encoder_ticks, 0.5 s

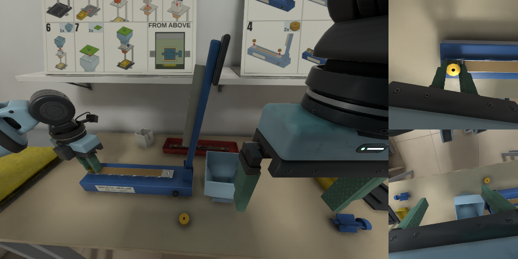R joints 157 35 -76 122 -53 101 -86, 346 -120 988, 0 0 -100, 0 100 0, 110. L joints 135 58 -89 101 95 -96 -151, 538 326 825, 1 -1 -100, -25 -97 1, 25. Torso joints 234. Base. Camera 255 0 1153, 84 0 -54, 0 -100 0
3831,2444,1183,3437,1450,3200,1071,110,3579,2704,1038,3198,3132,959,330,25,234,0,0,2048

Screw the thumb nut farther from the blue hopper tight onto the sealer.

3827,2445,1180,3440,1446,3197,1071,110,3573,2704,1038,3199,3128,963,394,35,236,0,0,2048
